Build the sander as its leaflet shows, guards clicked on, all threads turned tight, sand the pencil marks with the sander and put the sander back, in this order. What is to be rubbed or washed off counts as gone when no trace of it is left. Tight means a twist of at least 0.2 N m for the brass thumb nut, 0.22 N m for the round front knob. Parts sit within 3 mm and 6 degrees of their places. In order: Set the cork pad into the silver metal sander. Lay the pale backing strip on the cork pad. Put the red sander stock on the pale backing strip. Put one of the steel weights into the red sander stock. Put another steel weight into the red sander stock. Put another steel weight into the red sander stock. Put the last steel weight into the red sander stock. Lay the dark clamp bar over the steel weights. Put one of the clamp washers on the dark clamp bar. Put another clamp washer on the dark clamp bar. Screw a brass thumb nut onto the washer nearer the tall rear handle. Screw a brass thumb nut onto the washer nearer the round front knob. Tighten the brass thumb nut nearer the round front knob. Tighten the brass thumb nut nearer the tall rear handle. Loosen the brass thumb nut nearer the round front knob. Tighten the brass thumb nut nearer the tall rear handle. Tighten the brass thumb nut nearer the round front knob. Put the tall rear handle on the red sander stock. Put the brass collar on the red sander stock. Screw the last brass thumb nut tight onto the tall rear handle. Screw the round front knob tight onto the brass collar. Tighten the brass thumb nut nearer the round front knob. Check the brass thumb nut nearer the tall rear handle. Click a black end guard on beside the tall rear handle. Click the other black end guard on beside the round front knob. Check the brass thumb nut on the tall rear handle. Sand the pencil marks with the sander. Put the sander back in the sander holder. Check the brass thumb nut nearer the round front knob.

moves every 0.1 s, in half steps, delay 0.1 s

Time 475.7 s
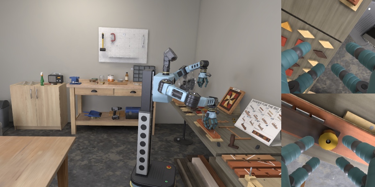C512 R650646634500600499549499413037t518474630i519527631m481522630r481477631e594579583 L658578735500600499417500445048t519532631i519468631m481487631r481512631e623548799

Rr500498501
Ri500499500
Rr500499500
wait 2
R498492500t500494500i500506501m500507501r500493500
R498482500i500506500m500507500
R498468500m500506500
R501458494i500503500
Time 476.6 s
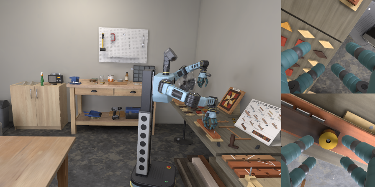C512 R650645634500600499549499413043t519470631i519529631m481529631r481470631e594578583 L658578735500600499417500445048t519532631i519468631m481487631r481512631e623548799

R513460470500496500500r500499500
R528466437500490500500
R549470399500482500500
R564468369500476500500
R574464348500472500500
